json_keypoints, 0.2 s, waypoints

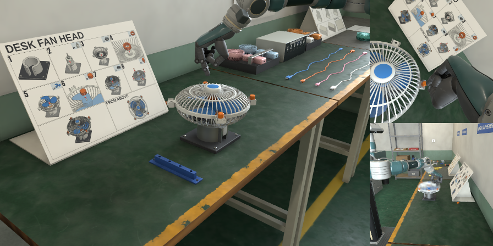R 595 -57 158, -1 0 -100, 87 50 -1, 0, tips 21 44 80, 17 48 124, 6 44 74, -10 40 66, -22 39 60. Base. Camera -6 750 478, 58 -69 -43, -76 -65 2
{"arm": {"points": [595.8, -57.1, 278.2, 586.3, -62.0, 158.3, 603.7, -52.0, 158.2], "thumb": [21.2, 44.4, 80.2], "index": [17.2, 47.9, 124.4], "middle": [6.3, 43.9, 73.9], "ring": [-10.1, 40.2, 66.2], "little": [-22.3, 39.1, 59.6]}, "base": [0.0, 0.0, 0.000]}

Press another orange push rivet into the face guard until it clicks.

{"arm": {"points": [599.2, -57.4, 266.8, 591.0, -62.6, 146.8, 608.0, -52.0, 146.9], "thumb": [20.8, 44.6, 79.8], "index": [16.7, 47.8, 124.4], "middle": [6.3, 43.9, 73.8], "ring": [-10.2, 40.2, 66.1], "little": [-22.3, 39.2, 59.6]}, "base": [0.0, -0.2, -0.001]}
